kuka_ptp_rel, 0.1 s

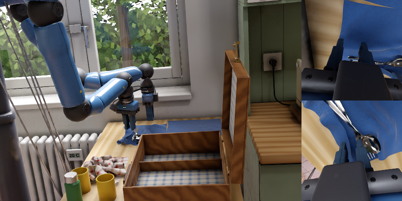R joints -34 6 95 2 -95 -3, 419 27 57, 6 10 -99, 61 -79 -4, 20. L joints -15 22 73 0 -94 -18, 554 92 55, 0 0 -100, -54 -84 0, 34. Torso joints 770. Base. Camera -185 -1514 659, 41 87 -28, 89 -45 -10

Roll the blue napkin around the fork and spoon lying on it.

R: PTP_REL {A1 -0.33, A2 -0.45, A3 0.61, A4 -0.12, A5 -0.36, A6 4.34}
L: PTP_REL {A1 0.25, A2 -0.80, A3 1.18, A4 0.00, A5 -0.39, A6 -0.25}
